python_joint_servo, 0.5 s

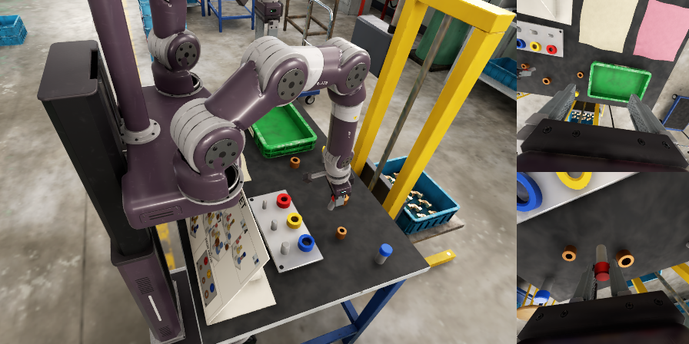R joints -13 55 31 85 2 -7 19, 480 -95 909, 27 6 -96, 13 99 9, 25. L joints 23 2 16 110 0 53 -23, 358 315 1258, 0 0 -100, 0 100 0, 94. Torso joints 897. Base. Camera -13 -615 1660, 27 66 -70, 94 -33 5
right.servo_j([-0.221, 0.961, 0.545, 1.479, 0.036, -0.124, 0.329])
right.gripper.move(0.025)
left.servo_j([0.402, 0.030, 0.277, 1.918, -0.001, 0.917, -0.402])
left.gripper.move(0.094)
torso.move(0.897)
base.move(0.000, 0.000, 0.000)

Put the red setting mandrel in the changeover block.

right.servo_j([-0.541, 0.857, 0.618, 1.693, 0.306, -0.286, 0.417])
right.gripper.move(0.000)
left.servo_j([0.403, 0.026, 0.284, 1.914, 0.001, 0.918, -0.403])
